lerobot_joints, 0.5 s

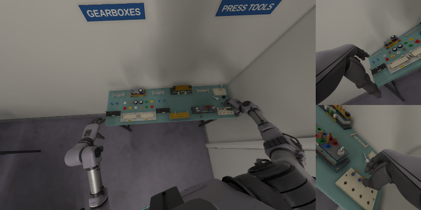R joints -12 52 57 97 -27 -49, 309 -682 69, 4 0 -100, 99 -11 4, 20, tips 15 29 124, 22 64 125, 5 65 125, -11 40 66, -27 37 59. L joints -14 14 123 22 -59 -7, 436 275 231, 21 -9 -97, -94 24 -23, 96, tips 15 12 123, 26 -105 124, 5 -106 125, -16 -106 122, -40 -102 103. Torso joints 646. Base. Camera 212 -20 933, 34 -13 -93, -35 -94 0
{"right_j1.pos": -12.3, "right_j2.pos": 52.3, "right_j3.pos": 57.3, "right_j4.pos": 96.9, "right_j5.pos": -27.2, "right_j6.pos": -49.1, "right_grip.pos": 21, "right_thumb_x.pos": 14.8, "right_thumb_y.pos": 29.2, "right_thumb_z.pos": 124.3, "right_index_x.pos": 22.0, "right_index_y.pos": 64.5, "right_index_z.pos": 124.9, "right_middle_x.pos": 5.0, "right_middle_y.pos": 64.6, "right_middle_z.pos": 125.0, "right_ring_x.pos": -11.3, "right_ring_y.pos": 40.1, "right_ring_z.pos": 66.2, "right_little_x.pos": -27.0, "right_little_y.pos": 37.4, "right_little_z.pos": 59.1, "left_j1.pos": -14.1, "left_j2.pos": 14.2, "left_j3.pos": 123.2, "left_j4.pos": 21.9, "left_j5.pos": -58.5, "left_j6.pos": -6.7, "left_grip.pos": 100, "left_thumb_x.pos": 15.0, "left_thumb_y.pos": 12.0, "left_thumb_z.pos": 123.1, "left_index_x.pos": 25.9, "left_index_y.pos": -105.4, "left_index_z.pos": 124.4, "left_middle_x.pos": 5.0, "left_middle_y.pos": -106.2, "left_middle_z.pos": 125.3, "left_ring_x.pos": -16.1, "left_ring_y.pos": -106.4, "left_ring_z.pos": 121.7, "left_little_x.pos": -39.7, "left_little_y.pos": -102.0, "left_little_z.pos": 103.2, "t1.pos": 645.6, "forward.pos": 0.0, "left.pos": 0.0, "turn_left.pos": 0.0}

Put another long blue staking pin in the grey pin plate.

{"right_j1.pos": -0.1, "right_j2.pos": 46.8, "right_j3.pos": 39.6, "right_j4.pos": 102.0, "right_j5.pos": -31.8, "right_j6.pos": -67.2, "right_grip.pos": 21, "right_thumb_x.pos": 14.9, "right_thumb_y.pos": 29.2, "right_thumb_z.pos": 124.3, "right_index_x.pos": 21.8, "right_index_y.pos": 64.6, "right_index_z.pos": 124.9, "right_middle_x.pos": 5.0, "right_middle_y.pos": 64.6, "right_middle_z.pos": 125.0, "right_ring_x.pos": -11.4, "right_ring_y.pos": 40.6, "right_ring_z.pos": 65.8, "right_little_x.pos": -27.3, "right_little_y.pos": 37.7, "right_little_z.pos": 58.7, "left_j1.pos": -14.1, "left_j2.pos": 14.3, "left_j3.pos": 123.2, "left_j4.pos": 21.9, "left_j5.pos": -58.5, "left_j6.pos": -6.6, "left_grip.pos": 100, "left_thumb_x.pos": 15.0, "left_thumb_y.pos": 11.9, "left_thumb_z.pos": 123.1, "left_index_x.pos": 25.9, "left_index_y.pos": -105.4, "left_index_z.pos": 124.4, "left_middle_x.pos": 5.0, "left_middle_y.pos": -106.2, "left_middle_z.pos": 125.3, "left_ring_x.pos": -16.1, "left_ring_y.pos": -106.3, "left_ring_z.pos": 121.7, "left_little_x.pos": -39.7, "left_little_y.pos": -102.0, "left_little_z.pos": 103.2, "t1.pos": 645.5, "forward.pos": 0.1, "left.pos": -0.2, "turn_left.pos": 0.0}
